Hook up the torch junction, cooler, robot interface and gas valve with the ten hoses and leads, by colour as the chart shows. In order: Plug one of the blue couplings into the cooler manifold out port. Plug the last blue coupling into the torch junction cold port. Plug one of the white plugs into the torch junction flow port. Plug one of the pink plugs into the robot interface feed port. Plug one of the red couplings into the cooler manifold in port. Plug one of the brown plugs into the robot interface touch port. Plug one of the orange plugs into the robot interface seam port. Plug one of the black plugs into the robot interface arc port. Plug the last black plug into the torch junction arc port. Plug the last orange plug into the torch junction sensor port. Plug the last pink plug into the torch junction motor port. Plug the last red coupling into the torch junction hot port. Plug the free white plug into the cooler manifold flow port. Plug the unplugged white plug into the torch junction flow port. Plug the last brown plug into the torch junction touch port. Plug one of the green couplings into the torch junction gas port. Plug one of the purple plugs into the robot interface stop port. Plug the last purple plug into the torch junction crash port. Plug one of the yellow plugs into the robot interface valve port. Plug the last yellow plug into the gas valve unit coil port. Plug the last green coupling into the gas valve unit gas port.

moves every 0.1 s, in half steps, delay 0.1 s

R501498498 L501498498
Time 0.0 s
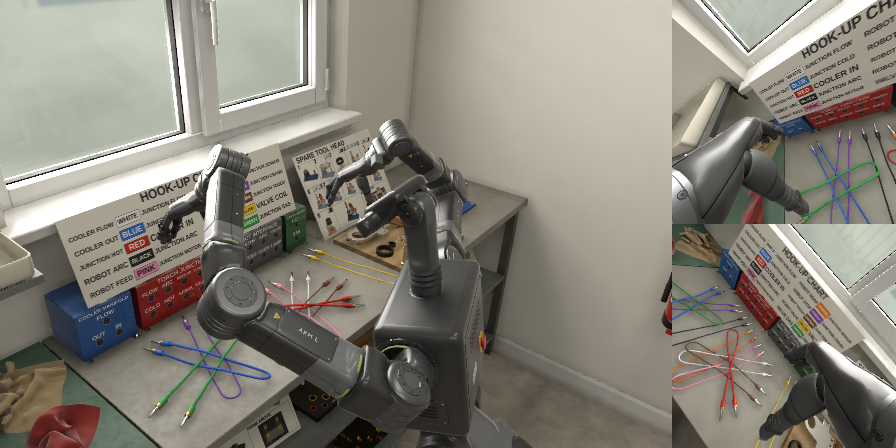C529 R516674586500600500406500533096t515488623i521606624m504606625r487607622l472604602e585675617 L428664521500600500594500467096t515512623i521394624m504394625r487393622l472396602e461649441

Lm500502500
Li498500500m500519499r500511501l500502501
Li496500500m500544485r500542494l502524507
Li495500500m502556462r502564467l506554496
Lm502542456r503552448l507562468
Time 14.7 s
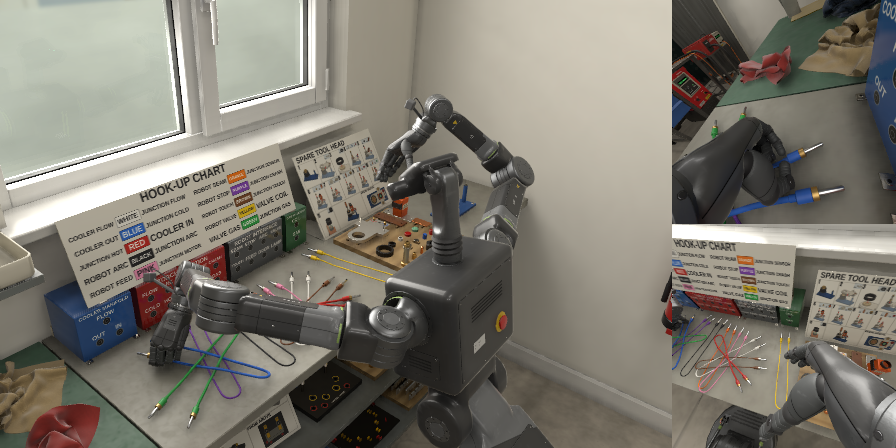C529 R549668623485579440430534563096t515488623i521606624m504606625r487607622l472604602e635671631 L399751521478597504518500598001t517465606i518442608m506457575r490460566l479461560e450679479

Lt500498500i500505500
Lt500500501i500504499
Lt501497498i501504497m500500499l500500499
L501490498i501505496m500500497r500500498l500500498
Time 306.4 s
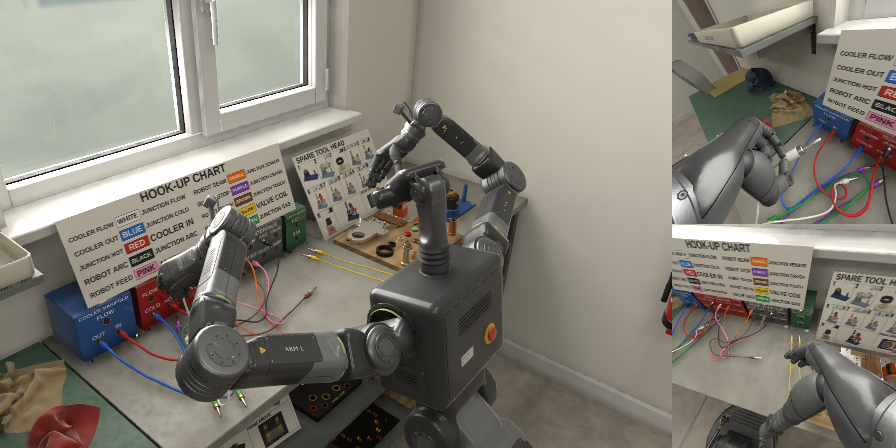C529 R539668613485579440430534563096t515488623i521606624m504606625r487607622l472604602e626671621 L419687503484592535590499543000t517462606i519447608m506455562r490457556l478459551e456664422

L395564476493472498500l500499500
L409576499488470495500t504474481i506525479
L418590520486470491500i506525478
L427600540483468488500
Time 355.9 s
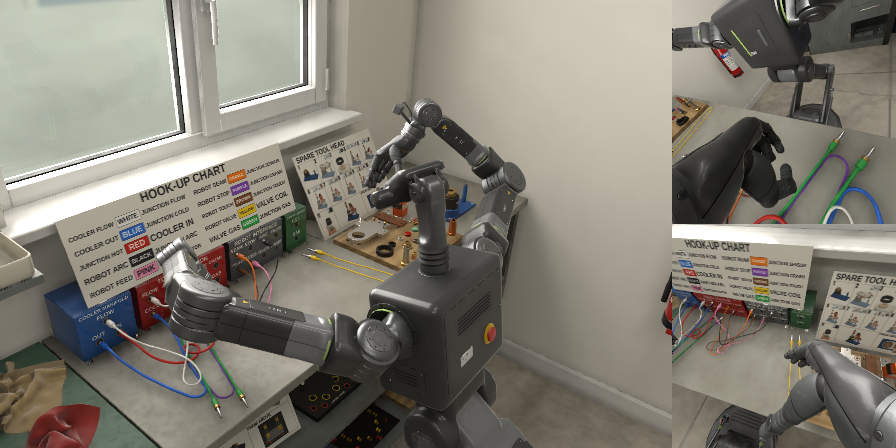C529 R539668613485579440430534563096t515488623i521606624m504606625r487607622l472604602e626671621 L444726513504597477401500483008t517470606i518436608m507457575r490460566l479461560e444665453

L514530456500452500500e512544411
L511520469500466500500e511536436
L508514482500478500500e509526459
L504506491500488500500e505518476
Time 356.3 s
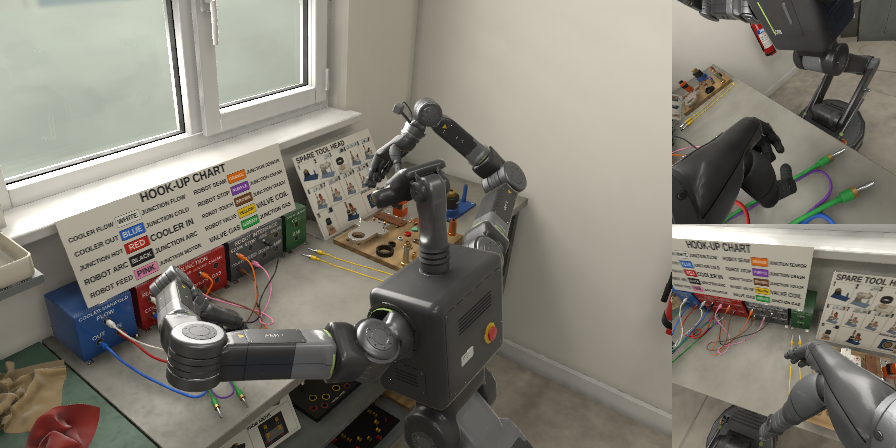C529 R539668613485579441430534563096t515488623i521606624m504606625r487607622l472604602e626670620 L447732504511597480412500452008t517470606i518436608m507457575r490460566l479461560e446674436

Le503506489
hold
hold
L501498498
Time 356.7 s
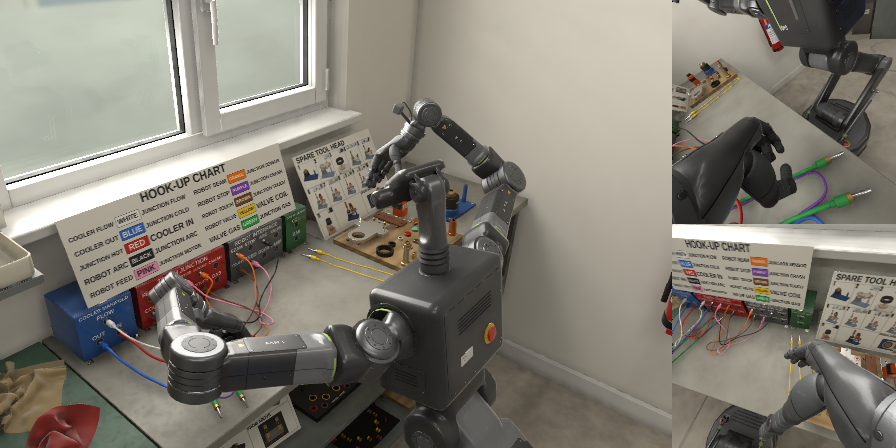C529 R539668613485579440430534563096t515488623i521606624m504606625r487607622l472604602e626671621 L447733503512597481415500448008t517470606i518436608m507457575r490460566l479461560e447676433

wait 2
L502508493
L507522486
L510540475500502500500
L512554466
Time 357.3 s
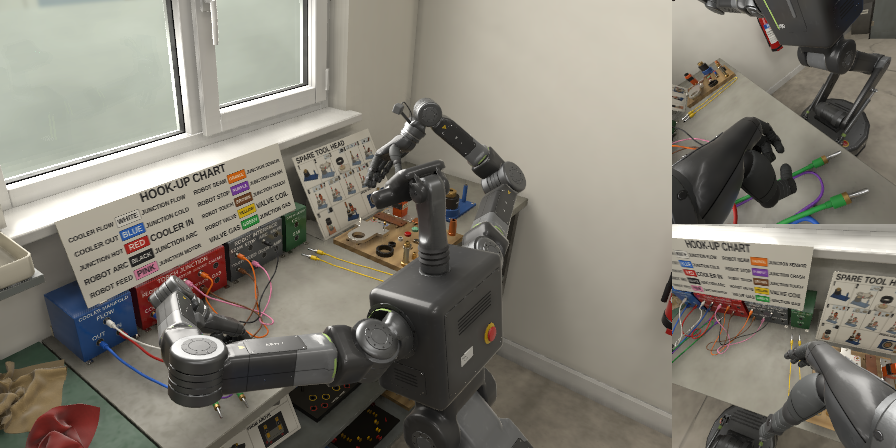C529 R539668613485579440430534563096t515488623i521606624m504606625r487607622l472604602e626671621 L448736502512597481415500448008t517470606i518436608m507457575r490460566l479461560e447677432

L512558466500504500500
L510554473
L506544484
L504536493
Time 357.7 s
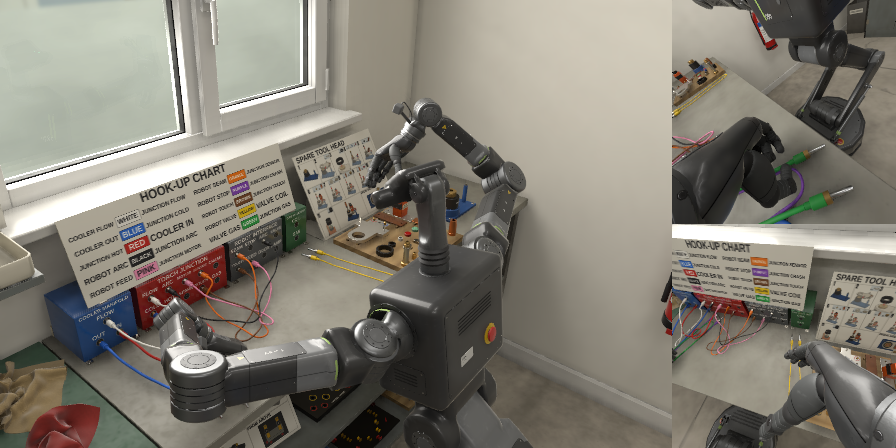C529 R539668613485579441430534563096t515488623i521606624m504606625r487607622l472604602e626671621 L450747496512597480414500449008t517470606i518436608m507457575r490460566l479461560e448681428

L501524498
L502516500
hold
L502504500
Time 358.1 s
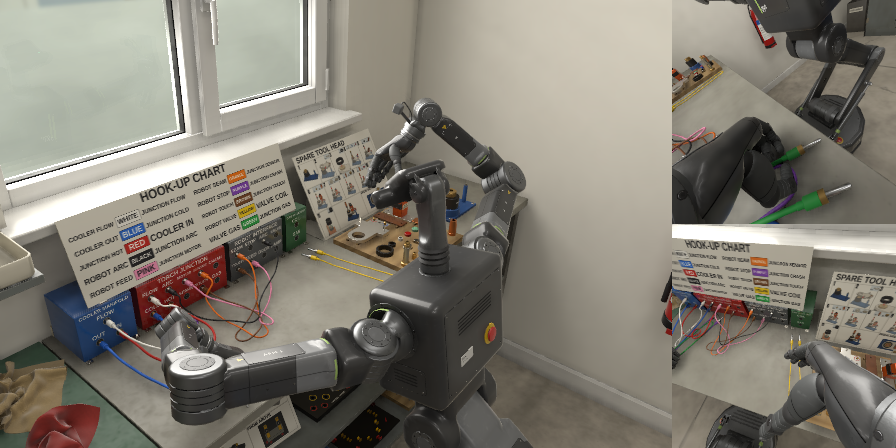C529 R539668613485579440430534563096t515488623i521606624m504606625r487607622l472604602e626671621 L450752496511597480414500449008t518469605i518436608m507457575r490460566l479461560e448683428

hold
Lt499500502
hold
Lt499501502i500502500
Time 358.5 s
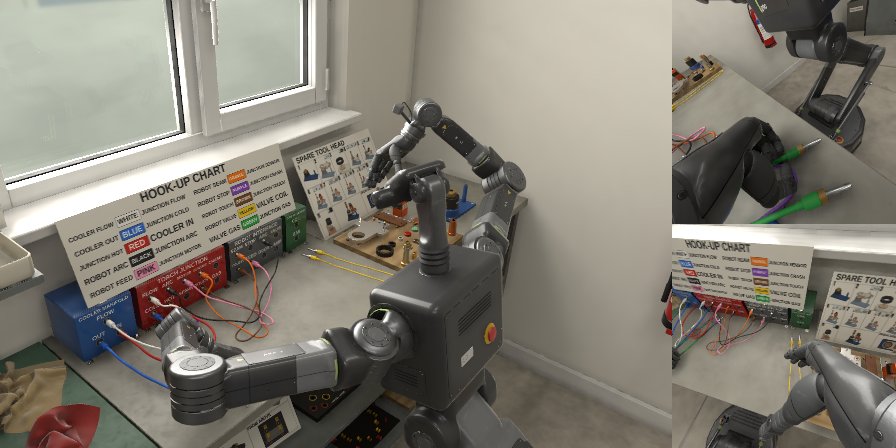C529 R539668613485579440430534563096t515488623i521606624m504606625r487607622l472604602e626671621 L450752496511597480414500449008t518469605i518436608m507457575r490460566l479461560e448683428

L501498498t499501501i500505500
L503494497i501505500
Li501505500
L501496498i501505500
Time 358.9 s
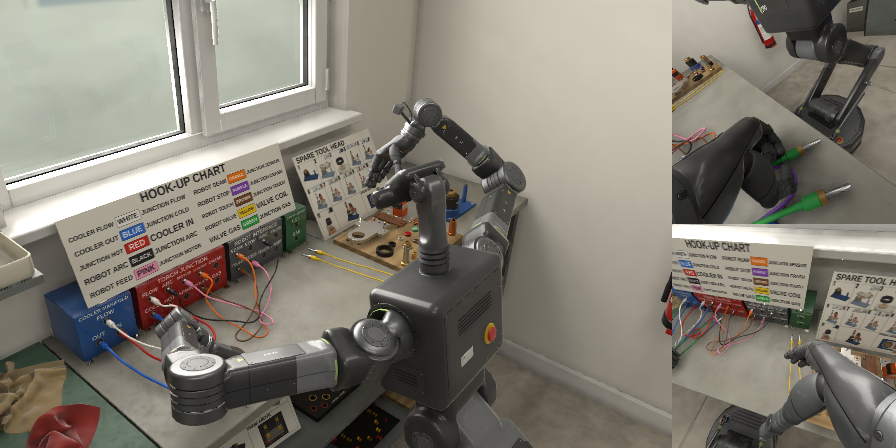C529 R539668613485579440430534563096t515488623i521606624m504606625r487607622l472604602e626671621 L450751495511597480414500450006t517470606i518440608m507457575r490460566l479461560e448683428

Li500505500
Li500505499
Li500505499
L502496500i501505499
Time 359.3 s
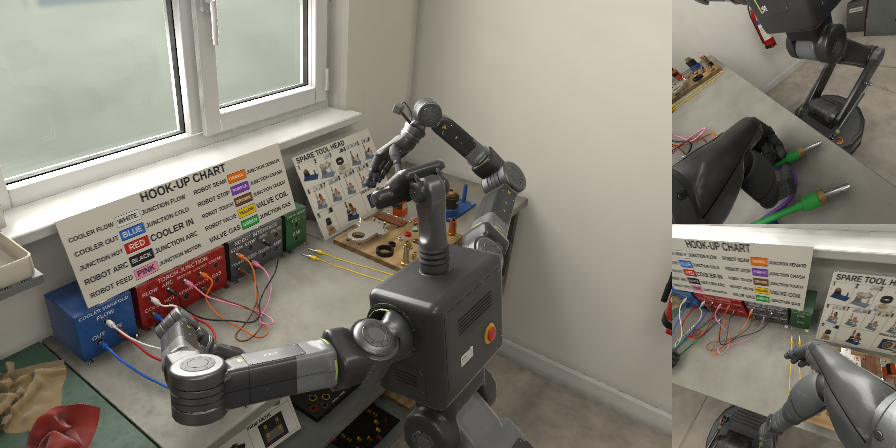C529 R539668613485579440430534563096t515488623i521606624m504606625r487607622l472604602e626671621 L450751495511597480414500449004t517470606i519446608m507457575r490460566l479461560e448683427

L502490500i501504499
L502478500i501504499
L499456502t501494498i501504498m500500499r500500499l500500499
L496438507t502484493i502511492m500500497r500500498l501499498
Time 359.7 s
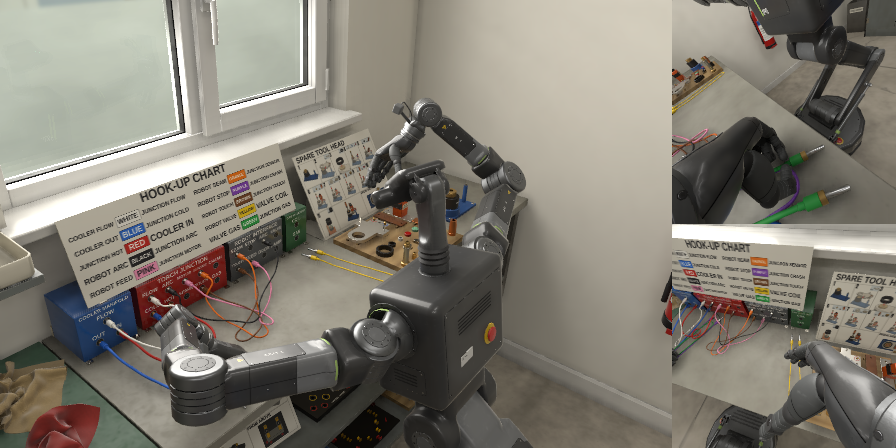C529 R539668613485579440430534563096t515488623i521606624m504606625r487607622l472604602e626671621 L450749495511597480414500449001t517470606i520451607m507457575r490460566l479461560e448683427

L496434509t500499500i499497501m499500500r499500500l501500500
L496440509t500498502m500500501r500500501l500500501
L497462505t500497502
L499482502t500497501
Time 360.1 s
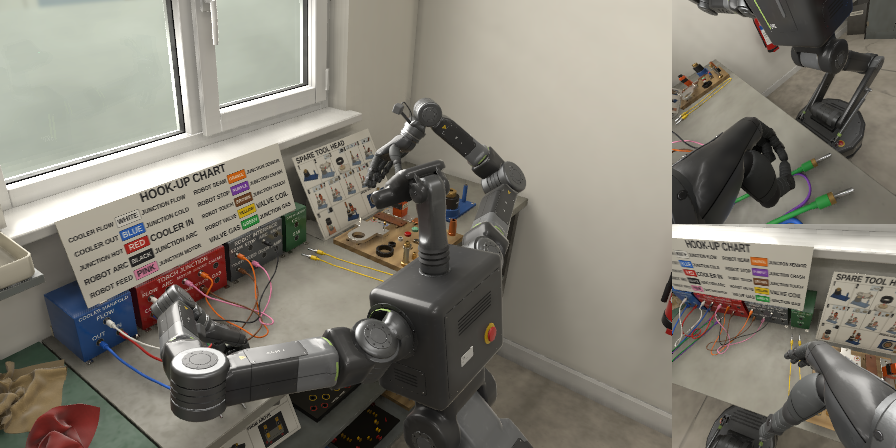C529 R539668613485579440430534563096t515488623i521606624m504606625r487607622l472604602e626671621 L449737497511597481414500449000t518465606i520450607m506457574r490460566l479461559e448680427

Lt500496500
L501498498t500495499
Lt500495499
Lt500503499i499493500
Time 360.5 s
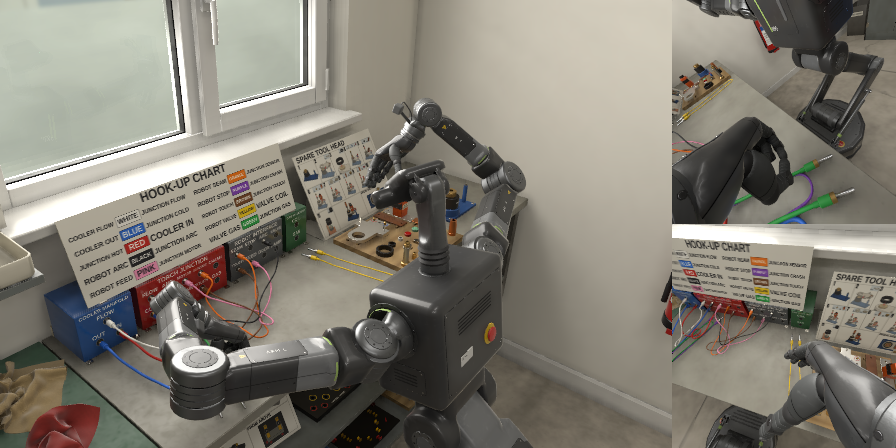C529 R539668613485579440430534563096t515488623i521606624m504606625r487607622l472604602e626671621 L449736497511597480414500449000t517461607i519449608m507456574r490460566l478461560e448679428

L500498500t500509500i498488500
L499496502i499489500
L496486507
L493480512t500503500
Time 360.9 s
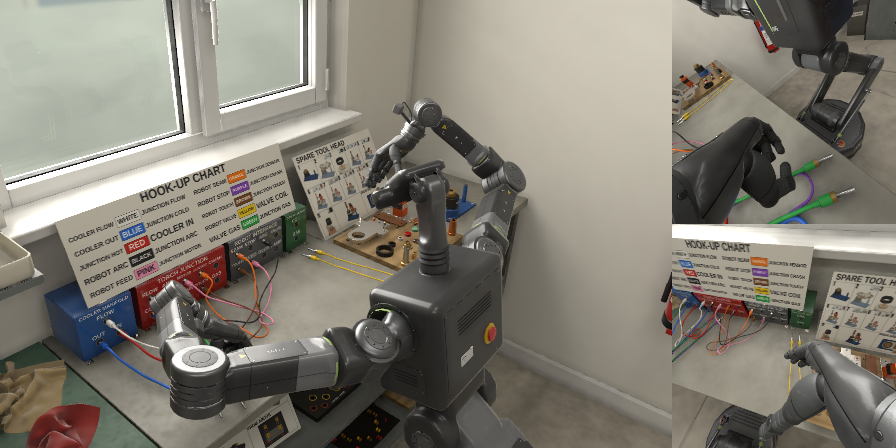C529 R539668613485579440430534563096t515488623i521606624m504606625r487607622l472604602e626671621 L448736498511597480414500449006t517468607i518437608m507456574r490460566l478461560e448679428

L490480519
L490486519
L493492514
hold
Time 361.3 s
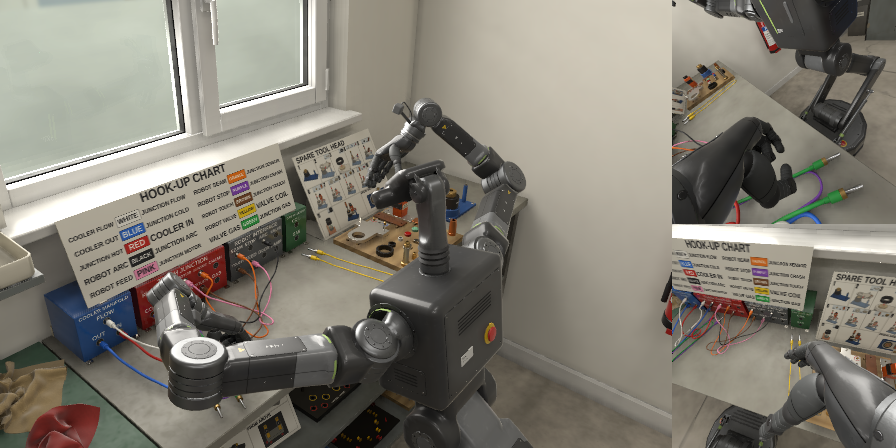C529 R539668613485579440430534563096t515488623i521606624m504606625r487607622l472604602e626671621 L446733501511597480414500449008t517470606i518436608m507456574r490460566l478461560e447678431

hold
hold
L504508491t500501500i499499500
L508520482
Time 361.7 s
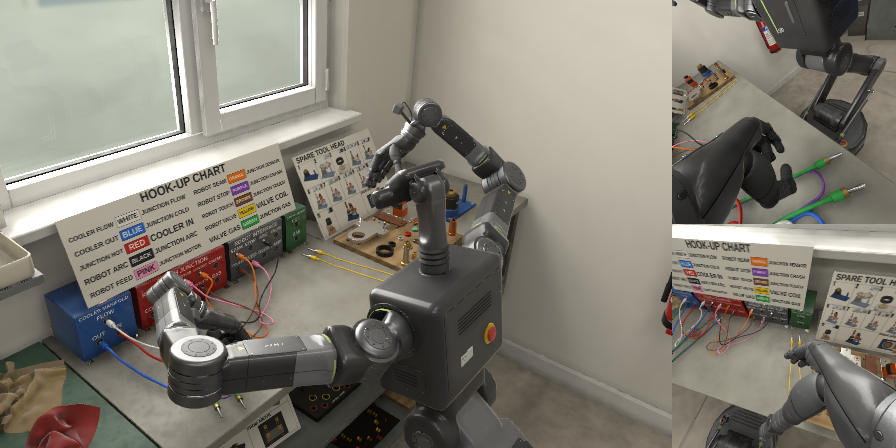C529 R539668613485579440430534563096t515488623i521606624m504606625r487607622l472604602e626671621 L446732502511597480414500449008t517470606i518436608m507456574r490460566l478461560e447677432

L515540468i500499500
L519552458t500501500
L520560454
L519558458
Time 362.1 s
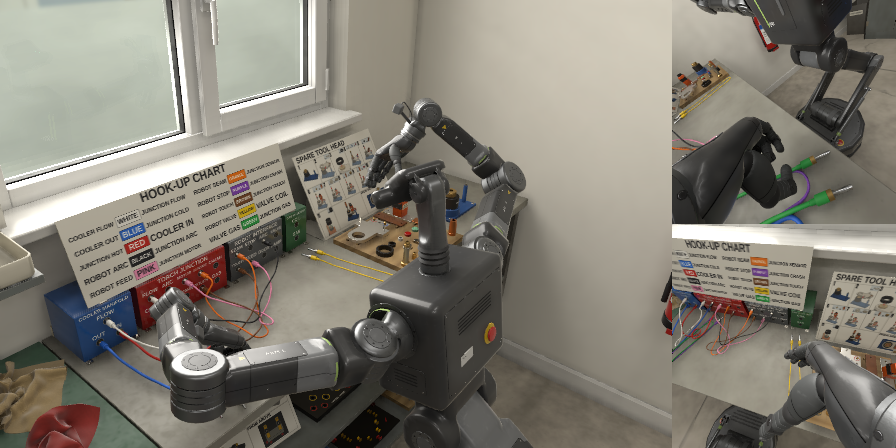C529 R539668613485579440430534563096t515488623i521606624m504606625r487607622l472604602e626671621 L449741496511597480414500449010t517471606i518435608m507456574r490460566l478461560e448681427

L514550472
L507536486
L500522500
L494512510
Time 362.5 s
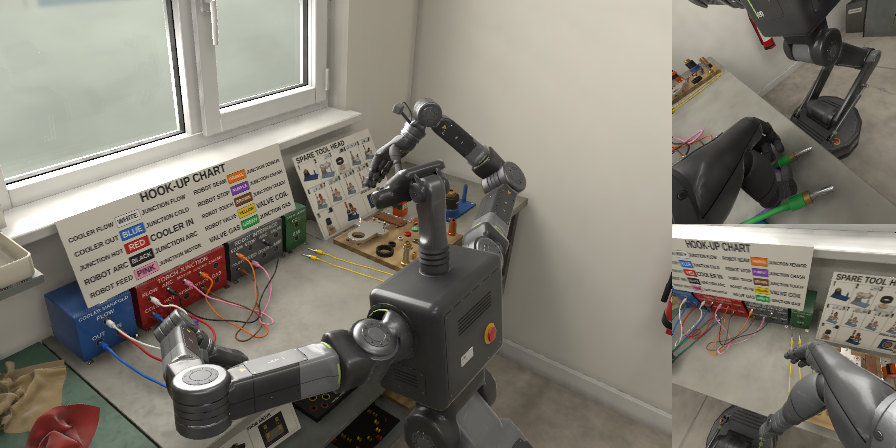C529 R539668613485579440430534563096t515488623i521606624m504606625r487607622l472604602e626671621 L451750491511597480414500449010t517471606i518435608m507456574r490460566l478461560e450685423

L490506519
L489502523
L490502519
L495504512
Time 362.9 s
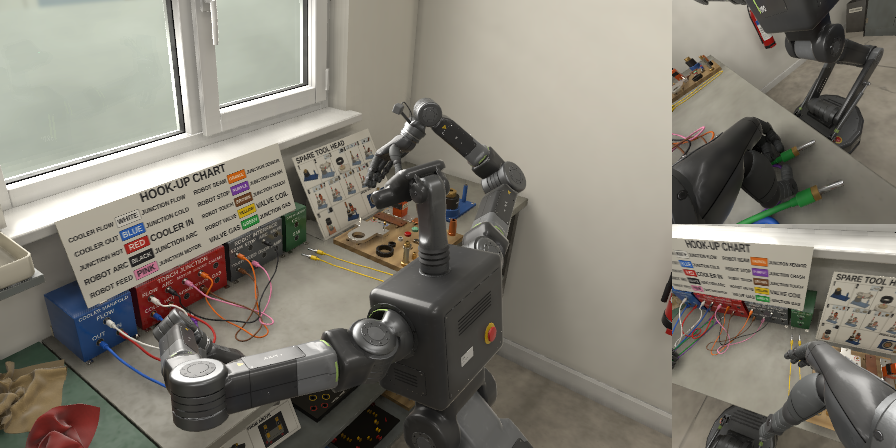C529 R539668613485579441430534563096t515488623i521606624m504606625r487607622l472604602e626671621 L449751495511597480414500449010t518471606i518435608m507456574r490460566l478461560e448685426

hold
L498502500
hold
Lt498501501
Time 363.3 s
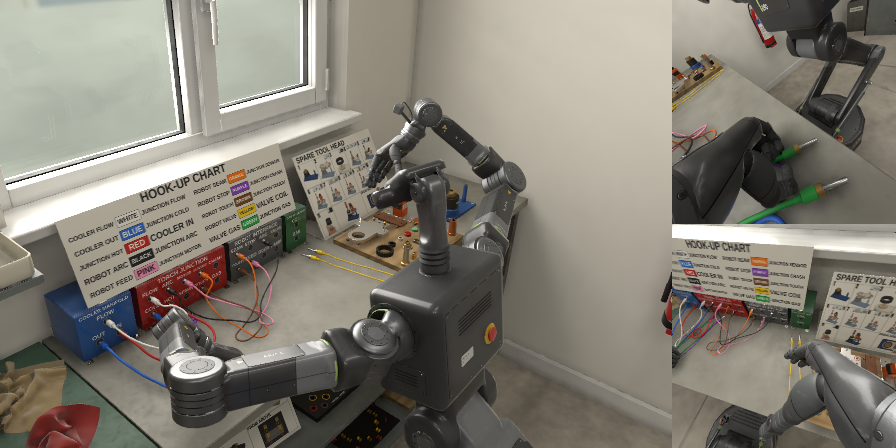C529 R539668613485579441430534563096t515488623i521606624m504606625r487607622l472604602e626671621 L448752495511597480414500449010t519471606i518435608m507456574r490460566l478461560e448684428

Lt497501502
Li500501500
L500498502t498496501i500505500
L501494506
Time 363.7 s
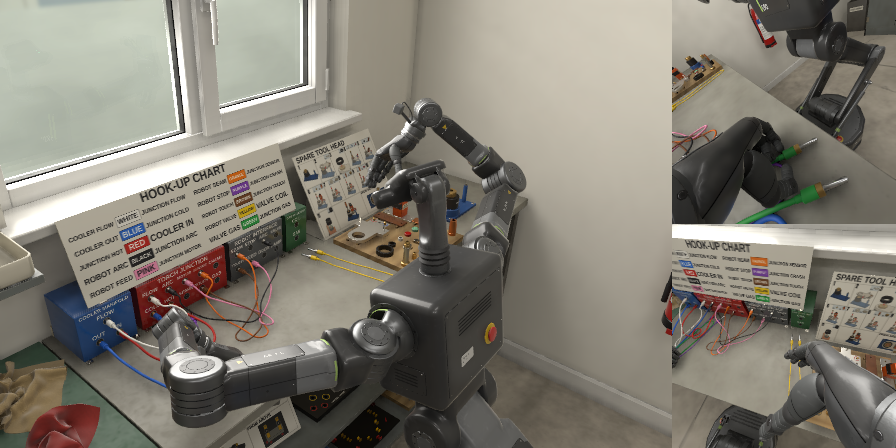C529 R539668613485579440430534563096t515488623i521606624m504606625r487607622l472604602e626671621 L448752496511597480414500449009t519470606i518436608m507456574r490460566l478461560e447684428

L501494506t499496500i500505500
Lt500497500i501505500
Li501505500
Lt500498500i501505500
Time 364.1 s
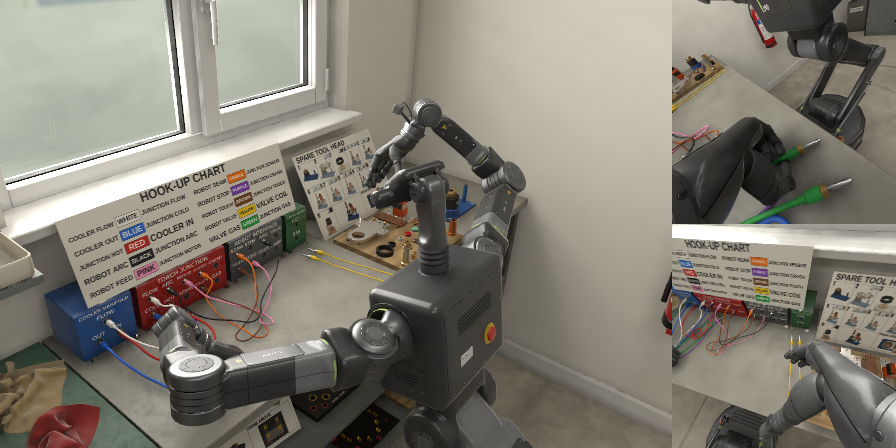C529 R539668613485579440430534563096t515488623i521606624m504606625r487607622l472604602e626671621 L448751497511597480414500449002t518466607i518442608m507456574r490460566l478461560e447684429

Lt500498500i501505500
Lt500497500i500505500
L500490500t500500499i500502499
L500480500t501488493i502512492m500500498r500499498l501500498
